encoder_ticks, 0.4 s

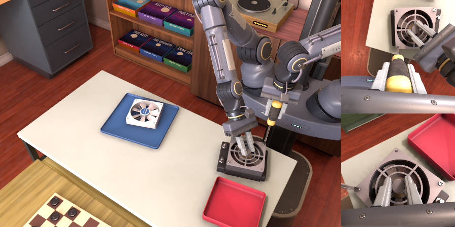R joints 15 32 25 123 10 7 -70, 441 -56 82, 31 56 -77, 87 -49 0, 24. L joints -47 28 -6 95 -13 71 56, 372 -19 227, 0 0 -100, 16 -99 0, 31. Torso joints 499. Base. Camera 1164 60 963, -60 -36 -72, -51 86 0
2223,2415,2328,3448,2159,2131,1249,24,1518,2362,1981,3130,1903,2858,2684,31,499,0,0,2048

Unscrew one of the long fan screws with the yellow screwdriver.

2221,2418,2326,3449,2158,2128,1249,10,1609,2365,2103,3125,1851,2877,2146,16,499,0,0,2048
